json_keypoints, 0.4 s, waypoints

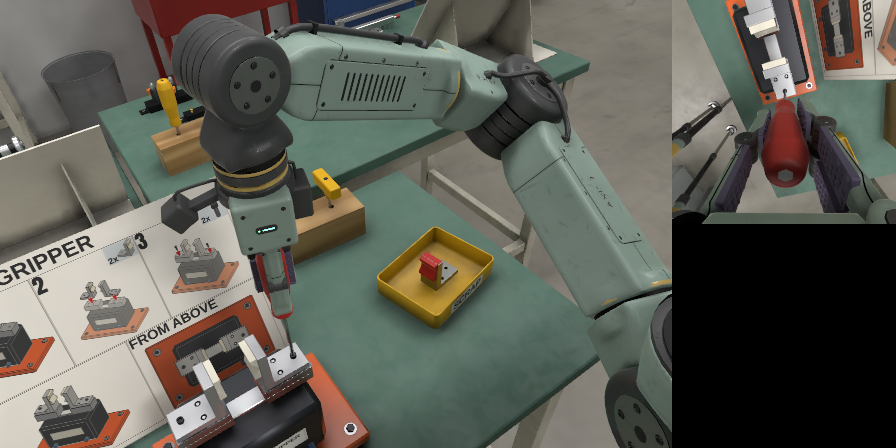R 582 194 285, 1 1 -100, 90 -44 0, 26. Base. Camera 249 362 697, 59 -45 -67, -66 -74 -8
{"arm": {"points": [581.2, 192.3, 405.3, 561.4, 204.1, 285.2, 603.1, 183.7, 285.3]}, "base": [0.0, 0.0, 0.000]}

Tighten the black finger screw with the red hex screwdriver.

{"arm": {"points": [581.9, 193.0, 397.7, 577.3, 212.5, 277.8, 589.0, 175.8, 277.6]}, "base": [-0.1, 0.0, 0.000]}
